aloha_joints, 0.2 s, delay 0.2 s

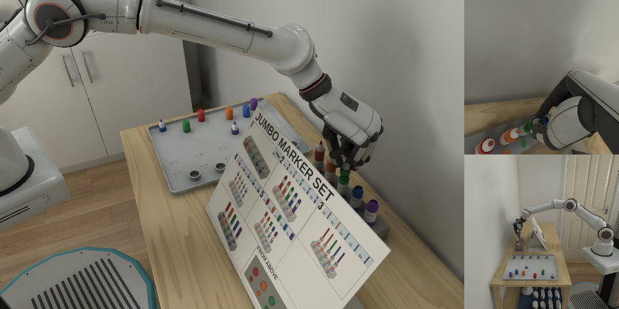R joints 38 49 60 -34 44 25, 697 -532 148, 0 -1 -100, 50 -87 1, 3, tips 23 48 177, 23 82 178, 9 64 89, -14 61 80, -31 59 72. Torso joints 496. Base. Camera 130 -900 715, 44 63 -64, 79 -61 -6
[0.655, 0.863, 1.041, -0.600, 0.767, 0.437, 0.02, 0.023, 0.048, 0.177, 0.023, 0.082, 0.178, 0.009, 0.064, 0.089, -0.014, 0.061, 0.080, -0.031, 0.059, 0.072, 0.496, 0.000, 0.000, 0.000]

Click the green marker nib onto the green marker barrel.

[0.653, 0.861, 1.054, -0.616, 0.753, 0.457, 0.00, 0.025, 0.064, 0.172, 0.025, 0.067, 0.173, 0.009, 0.063, 0.089, -0.015, 0.062, 0.079, -0.030, 0.059, 0.073, 0.496, 0.000, 0.000, 0.000]
